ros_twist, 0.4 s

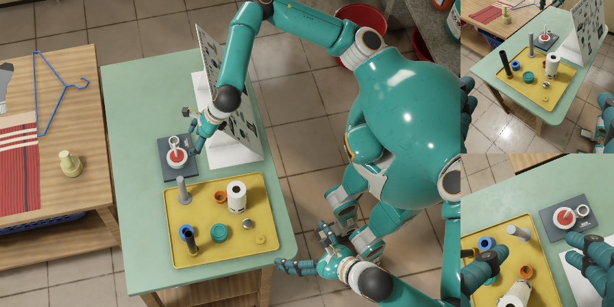R 566 -257 282, 41 -19 -89, -52 -85 -7, 61, tips 0 -39 145, 12 38 147, -12 38 147. L 464 190 384, 26 -77 -59, -95 -30 -4, 126, tips 0 75 145, 12 -74 147, -12 -74 147. Base. Camera 775 521 1660, -18 -44 -88, -90 44 -3

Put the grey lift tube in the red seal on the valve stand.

right_twist: {linear: {x: 0.007, y: 0.055, z: -0.063}, angular: {x: -0.16, y: -0.25, z: 0.45}}
right_gripper: {position: 0.061}
right_thumb: {thumb_x: 0.000, thumb_y: 0.000, thumb_z: 0.000}
right_index: {index_x: 0.000, index_y: 0.000, index_z: 0.000}
right_middle: {middle_x: 0.000, middle_y: 0.000, middle_z: 0.000}
left_twist: {linear: {x: 0.000, y: 0.000, z: 0.000}, angular: {x: 0.00, y: 0.00, z: 0.00}}
left_gripper: {position: 0.126}
left_thumb: {thumb_x: 0.000, thumb_y: 0.000, thumb_z: 0.000}
left_index: {index_x: 0.000, index_y: 0.000, index_z: 0.000}
left_middle: {middle_x: 0.000, middle_y: 0.000, middle_z: 0.000}
cmd_vel: {linear: {x: 0.000, y: 0.000}, angular: {z: 0.000}}
